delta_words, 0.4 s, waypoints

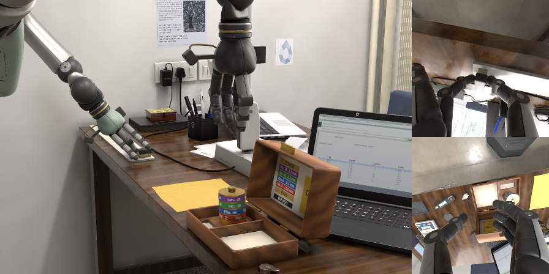R 53 247 1132, 0 100 -1, -29 1 96, 46, tips 0 -33 145, 23 31 146, 0 31 146, -23 31 146. L -221 498 1826, 58 81 10, -39 16 90, 20, tips 0 21 145, 23 -100 131, 0 -17 147, -23 -102 129. Base. Camera 529, 0 24 97, 100 0 0

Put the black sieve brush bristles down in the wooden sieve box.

R right 0 close 1t500500500i500500501m500500501r500500501 L right 0 close 18t500488495i500503503m500520491r500506505 B500500500
